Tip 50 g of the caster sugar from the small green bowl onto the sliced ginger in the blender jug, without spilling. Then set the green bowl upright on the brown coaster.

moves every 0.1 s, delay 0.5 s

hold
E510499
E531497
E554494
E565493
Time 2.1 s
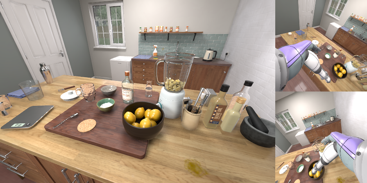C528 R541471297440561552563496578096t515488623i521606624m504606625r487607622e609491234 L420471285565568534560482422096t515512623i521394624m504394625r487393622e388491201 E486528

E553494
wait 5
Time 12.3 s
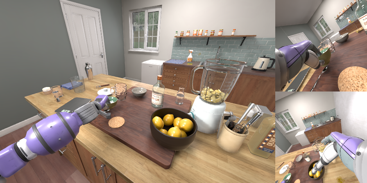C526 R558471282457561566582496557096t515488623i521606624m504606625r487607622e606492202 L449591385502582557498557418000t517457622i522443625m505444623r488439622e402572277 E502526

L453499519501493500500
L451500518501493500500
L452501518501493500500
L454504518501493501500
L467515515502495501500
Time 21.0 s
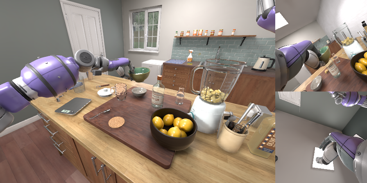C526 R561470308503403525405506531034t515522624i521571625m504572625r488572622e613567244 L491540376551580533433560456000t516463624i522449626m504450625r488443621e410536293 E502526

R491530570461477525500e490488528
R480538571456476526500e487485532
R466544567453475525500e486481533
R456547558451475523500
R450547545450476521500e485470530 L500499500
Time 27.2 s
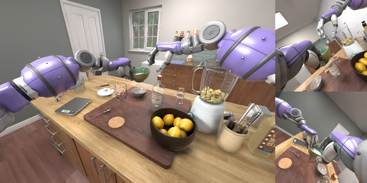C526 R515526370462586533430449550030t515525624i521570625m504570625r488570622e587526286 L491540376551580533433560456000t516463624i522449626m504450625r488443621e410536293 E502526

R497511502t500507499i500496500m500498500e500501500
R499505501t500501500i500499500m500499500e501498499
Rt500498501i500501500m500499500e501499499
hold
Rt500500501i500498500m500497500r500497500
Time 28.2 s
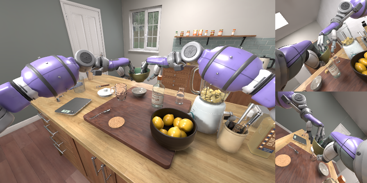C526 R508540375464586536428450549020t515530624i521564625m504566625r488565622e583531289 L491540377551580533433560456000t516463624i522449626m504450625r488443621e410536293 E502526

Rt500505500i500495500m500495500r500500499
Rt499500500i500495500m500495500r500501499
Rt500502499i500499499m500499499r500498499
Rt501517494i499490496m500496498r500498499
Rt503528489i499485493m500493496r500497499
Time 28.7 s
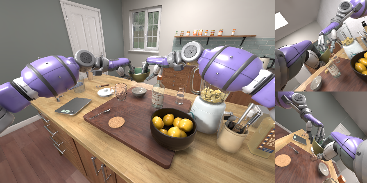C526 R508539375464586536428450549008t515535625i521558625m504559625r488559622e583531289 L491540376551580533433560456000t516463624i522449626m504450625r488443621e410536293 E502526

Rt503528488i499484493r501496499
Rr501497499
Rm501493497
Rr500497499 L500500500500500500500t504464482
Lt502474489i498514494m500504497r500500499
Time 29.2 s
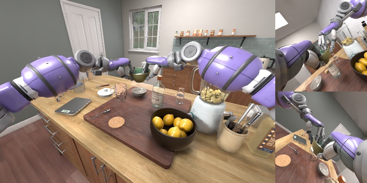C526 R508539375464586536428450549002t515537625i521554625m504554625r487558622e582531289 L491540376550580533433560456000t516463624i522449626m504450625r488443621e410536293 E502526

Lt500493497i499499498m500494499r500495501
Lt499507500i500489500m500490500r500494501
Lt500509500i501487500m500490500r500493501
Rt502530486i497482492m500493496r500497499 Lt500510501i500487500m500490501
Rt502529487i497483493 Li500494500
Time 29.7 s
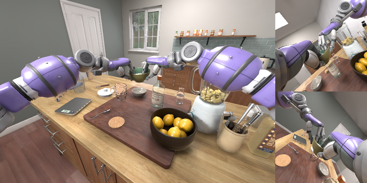C526 R508540376464586536428450549000t517539624i523554625m504553625r488558622e582531289 L491540376550580533433560456000t516463624i522449626m504450625r488443621e410536293 E502526

Rt502526488i498484493m501494496 Lt500501500i500499499m500497500
Ri500483493 L500499499t500500499i500501500m500498500r500499500
Rm501493497 L498494499t500499500
L496487498t500503500i500497500m500497500r500497500
L492478495i500497500
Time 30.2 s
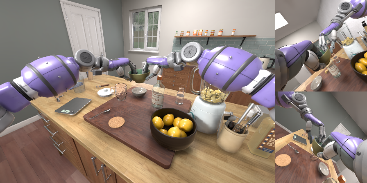C526 R508540375464586535428450549000t517539624i522554626m504552625r488558622e582531289 L491540377550580533433560456019t515471624i521436626m504438625r488435622e410536293 E502526

R501499499 L488471491499500501500i500497500m500497500r500497500
R507500499500500501500 L481470487499500502500t500503500i500497500m500497500r500497500
R515500499500501503500 L478476485498500503500t500503500i500497500m500497500r500497500e485483488
R528499499500501506500 L480484488498500503500
R538495499500502506500 L487490491
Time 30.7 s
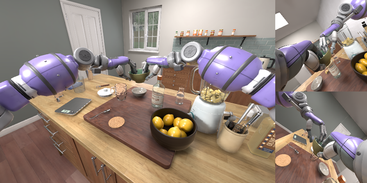C526 R508540375464586535428450549000t517539624i523555626m504552625r488557622e582531289 L490538376550580533433560456024t515473624i521434625m504434625r488433622e410535292 E502526

R542484498502505502500 L494496495
R539470497504507497500 L498498498
R535459495505509494500t502528487i497482492m501493496r500496499
R533459495505510492500t502531485i497480491m501492495e512472487
R535458496506511491500t503535482i496478490m500491495r501495498e512473484
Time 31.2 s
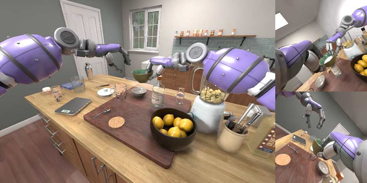C526 R514540375461585536431448550000t517539624i523555626m504552625r488557622e586533287 L481525370548582531431557455033t515477624i521429625m504429625r488429622e404527288 E502526

R537462497507512491500t503536481i497478489m500490495r501494498e510475486
R539468497507512490500i499477489
R540475496507513489500
R543481496507513489500
R544485496508513489500
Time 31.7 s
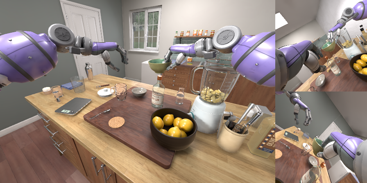C526 R534525374471584545435448555000t517539624i522555626m505552625r487557622e595526280 L479524369547583531431556455033t515477624i521429625m504429625r488428622e403527288 E502526

R547489496507511489500e514497481
R549492496507508490500e514500483
R551496497506504490500e513503484
R553498497505502490500
R553501496504501491500
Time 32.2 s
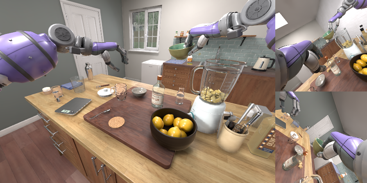C526 R556510373498581559439453563000t517539624i520554626m504552625r488555622e601517272 L479524369547583531431556455033t515478624i521429625m504429625r488428622e403527288 E502526

R552501496505500492500
R552501497505500491500
R552501497505500491500
R548502497505500489500e507505491
R540504497506500486500e507505490
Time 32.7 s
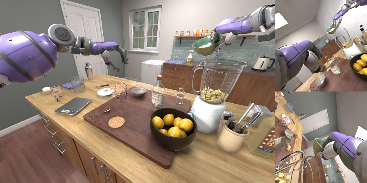C526 R583506371520572566439457566000t517539624i520554626m504552625r488555622e608518263 L479524369547583531431556455033t515478624i521429625m504429625r488428622e403527288 E502526

R522504498507501485500e507506489
R505505499507501487500
R495502500506500490500
R495502500503500493500
hold
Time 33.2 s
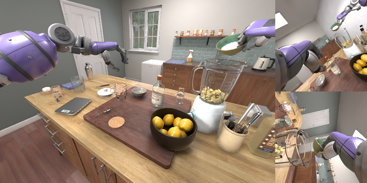C526 R610507370531562572432462563000t517539624i520554626m504552625r488555622e612522258 L479524369547583531431556455033t515478624i521429625m504429625r488428622e403527287 E502526

R500500500501500499500
hold
hold
R499499499
hold
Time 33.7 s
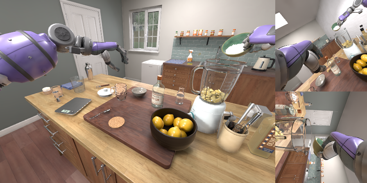C526 R616508369543548577425471560000t517539624i520554626m504552625r488556622e615525254 L479524369547583531431556455033t515478624i521429625m504429625r488428622e403527287 E502526

hold
hold
hold
hold
hold
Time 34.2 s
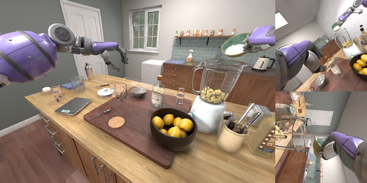C526 R616508369544546577425472560000t517539624i520554626m504552625r488556622e615525254 L479524369547583531431556455033t515478624i521429625m504429625r488428622e403527287 E502526

hold
R499500500503500495500
R498501500505500490500
R497501499507500486500
R497499498508500485500
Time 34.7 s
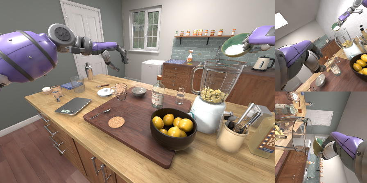C526 R616508369544546577425472560000t517539624i520554626m504552625r488556622e615525254 L479524369547583531431556455033t515478624i521429625m504429625r488428622e403527287 E502526

R496498498508500485500
R496498499507500485500
R496498499505500488500
R497499499504500491500
R498498499504500494500
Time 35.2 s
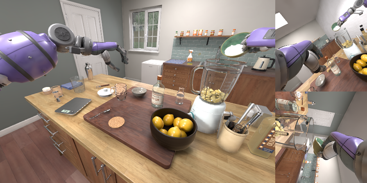C526 R615508369549536579422478558000t517539624i520554626m504552625r488556622e616526252 L479524369547583531431556455033t515478624i521429625m504429625r488428622e403527287 E502526

R498499499503500496500
R498499499502500496500
R498499499502500497500
R499499499502500497500
R499499499502500497500
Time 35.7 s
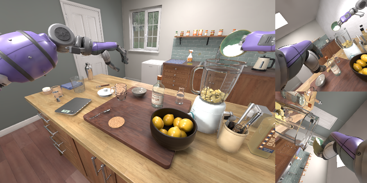C526 R613507369555515582418491557000t517539624i520554626m504552625r488556622e617528249 L479524369547583531431556455033t515478624i521429625m504429625r488428622e403527287 E502526

R499499499502500497500
R498499499502500497500
R498499499502500496500
R498499499502500496500
R499499499502500497500
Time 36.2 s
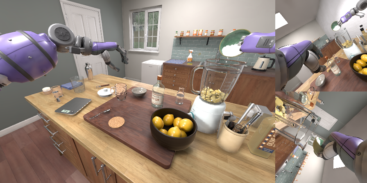C526 R613506369556508583418494556000t517539624i520554626m504552625r488556622e618529248 L479524369547583531431556455033t515478624i521429625m504429625r488428622e403527287 E502526

R499499500502500497500
R499499500502500496500
R498499499502500496500
R498499499502500497500
R499499499502500497500
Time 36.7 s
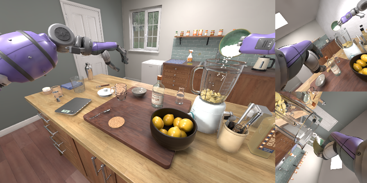C526 R612506368556502583417499556000t517539624i520554626m504552625r488556622e618530247 L479524369547583531431556455033t515478624i521429625m504429625r488428622e403527287 E502526

R499499499502500497500
R499499499502500497500
R499499499502500497500
R499499499502500497500
R499499500501500498500
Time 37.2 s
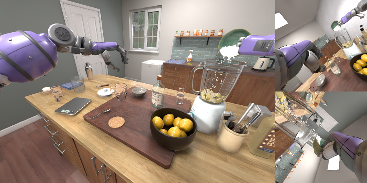C526 R611505368556496583417502556000t517539624i520554626m504552625r488556622e618530247 L479524369547583531431556455033t515478624i521429625m504429625r488428622e403527287 E502526

R499499500
hold
hold
hold
hold
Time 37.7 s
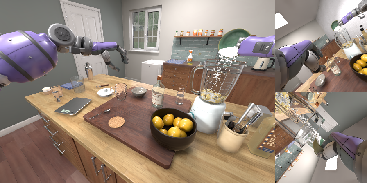C526 R611505367556490582418505556000t517539624i520554626m504552625r488556622e618531246 L479524369547583531431556455033t515478624i521429625m504429625r488428622e403527287 E502526

hold
hold
hold
hold
hold
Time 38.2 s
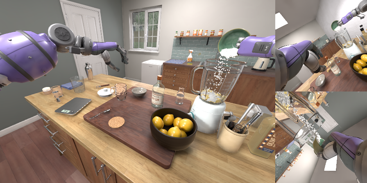C526 R610505367556489582418506556000t517539624i520554626m504552625r488556622e618531246 L479524369547583531431556455033t515478624i521429625m504429625r488428622e403527287 E502526

hold
R501500500500500501500
R502500501498500504500
R503500501496500508500
R504500502495500511500
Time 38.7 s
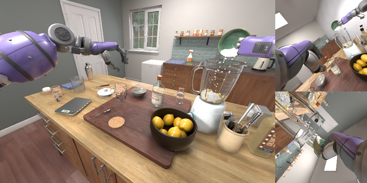C526 R610505367556489582418506556000t517539624i520554626m504552625r488556622e618531246 L479524369547583531431556455033t515478624i521429625m504429625r488428622e403527287 E502526

R506501502494500514500
R506501502494500515500e498492505
R505501502494500514500
R504501502494500513500
R503502501495500510500
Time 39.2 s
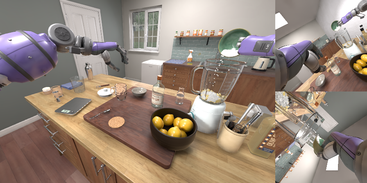C526 R611505368556495583417503556000t517539624i520554626m504552625r488556622e618530247 L479524369547583531431556455033t515478624i521429625m504429625r488428622e403527287 E502526

R503500501497500507500
hold
R500499500
hold
hold
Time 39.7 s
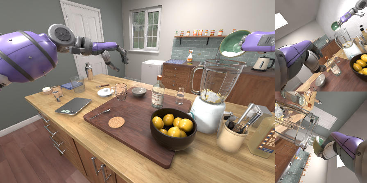C526 R614507369554518582418489557000t517539624i520554626m504552625r488556622e617528249 L479524369547583531431556455033t515478624i521429625m504429625r488428622e403527288 E502526

hold
hold
hold
hold
hold
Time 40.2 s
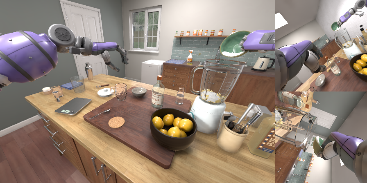C526 R614508369553524581419485557000t517539624i520554626m504552625r488556622e617527250 L479524369547583531431556455033t515478624i521429625m504429625r488428622e403527288 E502526

hold
hold
hold
hold
hold
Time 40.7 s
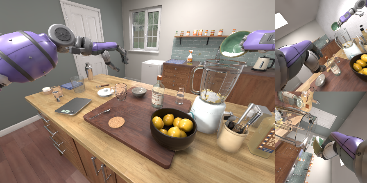C526 R614508369553524581419485557000t517539624i520554626m504552625r488556622e617527250 L479524369547583531431556455033t515478624i521429625m504429625r488428622e403527288 E502526

hold
hold
hold
hold
hold
hold
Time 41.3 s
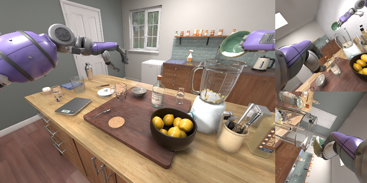C526 R614508369553524581419485557000t517539624i520554626m504552625r488556622e617527250 L479524369547583531431556455033t515478624i521429625m504429625r488428622e403527288 E502526

R499499499503500496500
R497499499505500492500
R496499499505500489500
R496498499505500489500
R497498499505500490500
R497499499504500493500
R498499499503500495500
R498499499502500496500
R499499499501500497500
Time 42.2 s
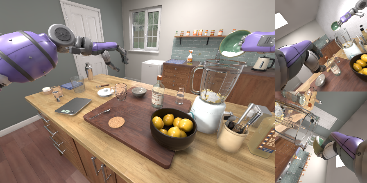C526 R613507369555513582418492556000t517539624i520554626m504552625r488556622e617528249 L479524369547583531431556455033t515478624i521429625m504429625r488428622e403527288 E502526

R499499499502500497500
R499499499502500497500
R498499499502500497500
R498499499502500496500
R498499499502500496500
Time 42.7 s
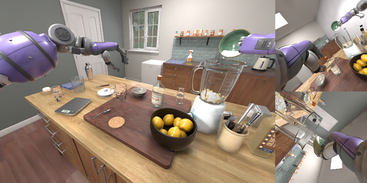C526 R612506369556502583417498556000t517539624i520554626m504552625r488556622e618529248 L479524369547583531431556455033t515478624i521429625m504429625r488428622e403527288 E502526

R499499499502500497500
R499499499502500497500
R499499499502500497500
R499499499502500497500
R499500499502500497500
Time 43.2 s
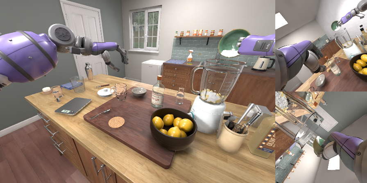C526 R611505368556496583417502556000t517539624i520554626m504552625r488556622e618530247 L479524369547583531431556455033t515478624i521429625m504429625r488428622e403527288 E502526

R498500500501500497500
R499499500501500497500
R499499500501500498500
R500500499501500499500
hold
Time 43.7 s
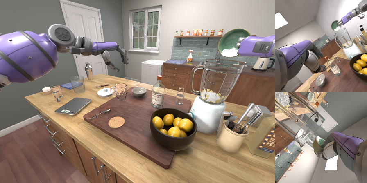C526 R611505368556491582418505556000t517539624i520554626m504552625r488556622e618530247 L479524369547583531431556455033t515478624i521429625m504429625r488428622e403527288 E502526

R500499500
hold
hold
hold
hold
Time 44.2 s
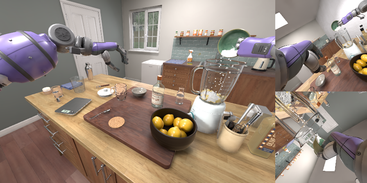C526 R610505368555487582418507556000t517539624i520554626m504552625r488556622e618531246 L479524369547583531431556455033t515478624i521429625m504429625r488428622e403527288 E502526

hold
hold
hold
R501500500499500502500
R502500501498500505500
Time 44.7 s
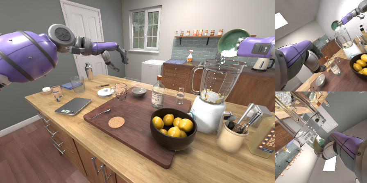C526 R610505368555487582418507556000t517539624i520554626m504552625r488556622e618531246 L479524369547583531431556455033t515478624i521429625m504429625r488428622e403527288 E502526

R503500501496500508500
R504501502495500512500
R506501503494500515500
R507501503493500516500
R506501503493500515500
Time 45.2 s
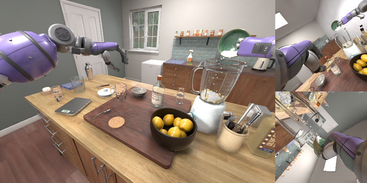C526 R611505368555489582418506556000t517539624i520554626m504552625r488556622e618531246 L479524369547583531431556455033t515478624i521429625m504429625r488428622e403527288 E502526

R504501502494500513500
R503500502496500510500
R502500501497500507500e499495502
hold
R500500500500500501500
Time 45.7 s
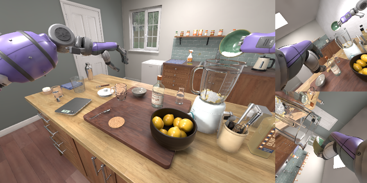C526 R613507369555511582418493556000t517539624i520554626m504552625r488556622e617529249 L479524369547583531431556455033t515478624i521429625m504429625r488428622e403527288 E502526

R500500500
hold
hold
hold
hold
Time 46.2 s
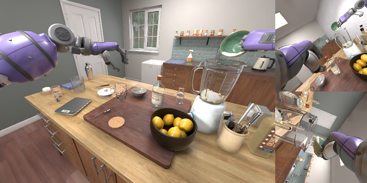C526 R614507370553524581419486557000t517539624i520554626m504552625r488556622e616527250 L479524369547583531431556455033t515478624i521429625m504429625r488428622e403527288 E502526

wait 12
R501499500499500502500
R502499501498500505500
R503498502496500509500
R503498502495500513500
R504497503493500516500
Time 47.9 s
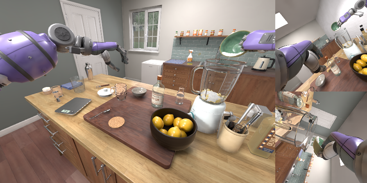C526 R614507370553523581419486557000t517539624i520554626m504552625r488556622e616527250 L479524369547583531431556455033t515478624i521429625m504429625r488428622e403527288 E502526

R503497503493500517500
R495497504492500517500
R483497505492500517500
R466497506493500515500
R453497506495500513500e492490511
